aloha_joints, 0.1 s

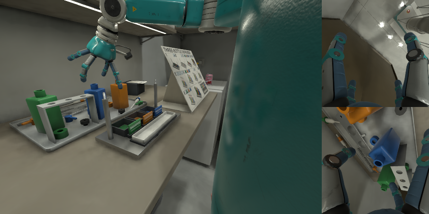R joints 67 78 -59 100 -96 64 108, 554 -361 161, 46 15 -87, -36 93 -3, 94, tips 0 -55 123, 96 0 108, 0 52 123, -96 0 109. L joints 85 96 -58 114 -66 103 -48, 358 397 278, 0 0 -100, 0 -100 0, 126, tips 0 73 123, 73 0 123, 0 -73 123, -73 0 123. Torso joints 474. Base. Head -60 20. Camera 123 -81 218, 47 -81 -35, -86 -51 0
[1.482, 1.670, -1.015, 1.984, -1.153, 1.802, -0.842, 1.00, 0.000, 0.073, 0.123, 0.073, 0.000, 0.123, 0.000, -0.073, 0.123, -0.073, 0.000, 0.123, 1.172, 1.364, -1.024, 1.751, -1.673, 1.124, 1.879, 0.75, 0.000, -0.055, 0.123, 0.096, 0.000, 0.108, 0.000, 0.052, 0.123, -0.096, 0.000, 0.109, 0.474, 0.000, 0.000, 0.000, -1.039, 0.357]

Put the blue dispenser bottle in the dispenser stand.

[1.482, 1.671, -1.015, 1.984, -1.153, 1.802, -0.842, 1.00, 0.000, 0.073, 0.123, 0.073, 0.000, 0.123, 0.000, -0.073, 0.123, -0.073, 0.000, 0.123, 1.146, 1.375, -1.011, 1.765, -1.686, 1.067, 1.919, 0.61, 0.000, -0.048, 0.123, 0.096, 0.000, 0.108, 0.000, 0.039, 0.123, -0.096, 0.000, 0.109, 0.474, 0.000, 0.000, 0.000, -1.039, 0.357]
